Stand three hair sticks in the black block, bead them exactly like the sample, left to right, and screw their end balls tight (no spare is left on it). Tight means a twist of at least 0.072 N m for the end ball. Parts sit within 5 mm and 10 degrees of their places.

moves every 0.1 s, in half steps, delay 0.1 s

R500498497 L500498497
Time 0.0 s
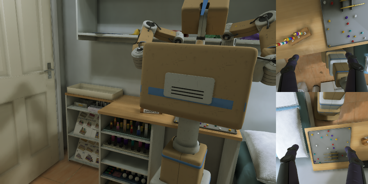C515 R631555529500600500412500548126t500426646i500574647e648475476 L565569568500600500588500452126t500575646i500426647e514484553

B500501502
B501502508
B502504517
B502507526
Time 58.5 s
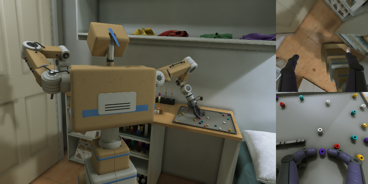C515 R624634580549583471449500414019t500483630i500518630e586536564 L376601562500600500592500540126t500575646i500426647e351524515

Rt500503500i500495500
Ri500495500
Rt500499500i500498500
Rt500499499i500498498
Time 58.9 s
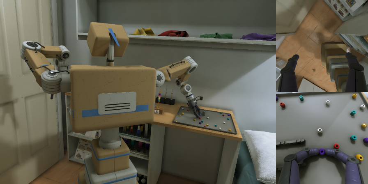C515 R624633580549583471449500414014t500484630i500515631e586536564 L376601562500600500592500540126t500575646i500426647e351524515

Rt500502498i500495497
Rt500504497i500493496
Ri500494497
Rt500505498i500494497
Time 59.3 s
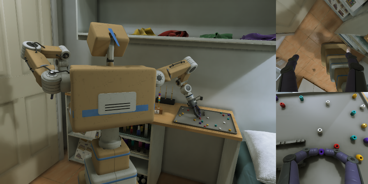C515 R624633580549583471449500414012t500485629i500513629e586536564 L376601562500600500592500540126t500575646i500426647e351524515

Ri500494498
hold
hold
Ri500493497
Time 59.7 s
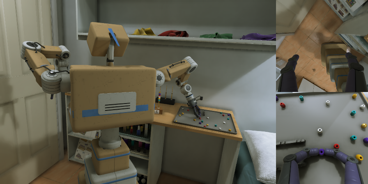C515 R624633580549583471449500414011t500485629i500513630e586536564 L376601562500600500592500540126t500575646i500426647e351524515

hold
hold
R502498496
hold
hold
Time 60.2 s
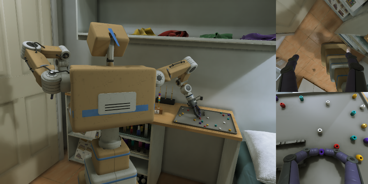C515 R624633580549583471449500414011t500485629i500513630e586536564 L376601562500600500592500540126t500575646i500426647e351524515

hold
R499494496
R499490496
R500486497
R499480499
